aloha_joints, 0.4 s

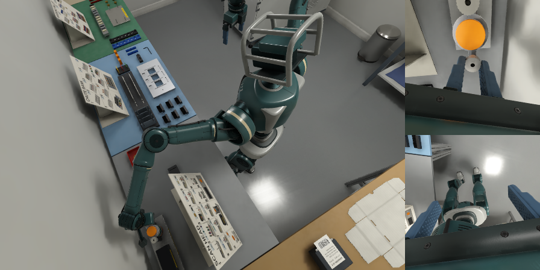R joints 153 35 -111 102 -38 99 -118, 324 -139 1352, 0 0 -100, 0 -100 0, 110. L joints 122 50 100 74 58 64 -152, 109 737 1028, 0 0 -100, 62 79 0, 24. Torso joints 488. Base. Camera -145 578 2004, 32 -31 -90, -75 -66 -5
[2.133, 0.880, 1.751, 1.283, 1.004, 1.122, -2.661, 0.22, 2.675, 0.615, -1.929, 1.788, -0.655, 1.730, -2.060, 1.00, 0.488, 0.000, 0.000, 0.000]

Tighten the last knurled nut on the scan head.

[2.002, 0.866, 1.733, 1.284, 1.135, 1.198, -1.750, 0.35, 2.676, 0.615, -1.929, 1.788, -0.655, 1.730, -2.060, 1.00, 0.488, 0.000, 0.000, 0.000]
